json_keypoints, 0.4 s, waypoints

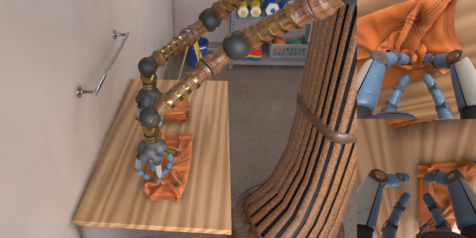R 663 -209 102, 0 0 -100, -45 89 0, 50, tips 0 -34 179, 34 0 179, 0 35 179, -35 0 179. L 694 76 41, -1 0 -100, -13 99 0, 51, tips 0 35 179, 35 0 179, 0 -35 179, -35 0 179. Base. Camera 788 1175 1080, -14 -81 -57, -98 20 -3
{"right": {"points": [662.6, -209.2, 222.0, 678.3, -240.0, 101.9, 646.8, -177.5, 102.1], "thumb": [0.0, -34.4, 179.3], "index": [34.4, -0.1, 179.2], "middle": [-0.3, 35.2, 178.9], "ring": [-34.5, 0.0, 179.0]}, "left": {"points": [694.9, 76.1, 161.2, 689.4, 110.8, 41.1, 698.5, 40.7, 41.2], "thumb": [0.0, 35.1, 179.2], "index": [34.7, -0.1, 179.1], "middle": [0.2, -35.2, 178.7], "ring": [-34.7, 0.2, 178.6]}, "base": [0.0, 0.0, 0.000]}

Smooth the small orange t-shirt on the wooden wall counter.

{"right": {"points": [666.3, -210.4, 222.1, 682.6, -241.0, 102.0, 649.5, -179.1, 102.3], "thumb": [0.0, -34.9, 178.8], "index": [33.6, -0.2, 179.6], "middle": [0.3, 36.0, 178.7], "ring": [-35.0, 0.1, 178.7]}, "left": {"points": [695.4, 75.5, 161.2, 690.0, 110.3, 41.1, 699.2, 40.0, 41.3], "thumb": [0.0, 35.3, 179.3], "index": [34.5, -0.3, 179.4], "ring": [-34.9, 0.2, 178.6]}, "base": [-0.1, 0.0, 0.000]}
